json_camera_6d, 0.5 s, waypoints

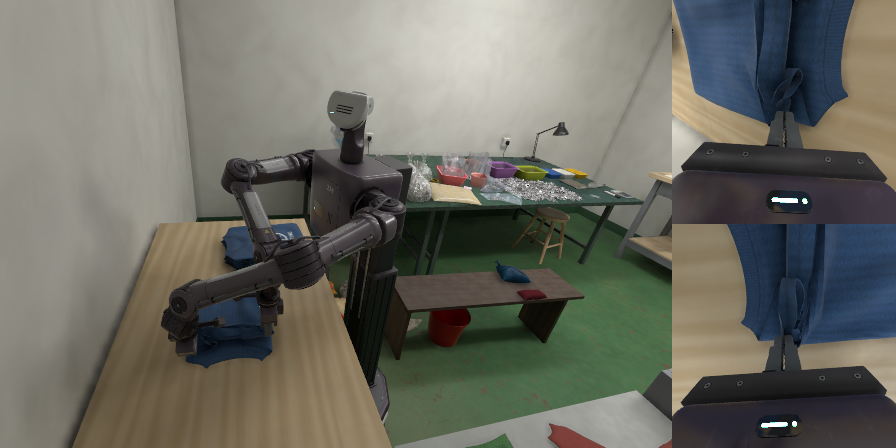R -212 332 1056, -10 87 48, -23 -49 84, 2. L -419 342 996, -21 51 83, 15 86 -49, 2. Base. Camera 852, 9 -88 -46
{"right": {"position": [-0.212, 0.332, 1.056], "rotation": [-0.967, 0.027, -0.252, -0.233, -0.488, 0.841], "gripper": 0.002}, "left": {"position": [-0.419, 0.342, 0.996], "rotation": [0.967, -0.022, 0.254, 0.149, 0.857, -0.493], "gripper": 0.002}, "base": [0.000, 0.000, 0.000]}

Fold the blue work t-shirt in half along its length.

{"right": {"position": [-0.209, 0.343, 1.055], "rotation": [-0.968, 0.027, -0.251, -0.234, -0.468, 0.852], "gripper": 0.000}, "left": {"position": [-0.417, 0.354, 0.996], "rotation": [0.968, -0.025, 0.251, 0.146, 0.866, -0.478], "gripper": 0.003}, "base": [0.000, 0.000, 0.000]}
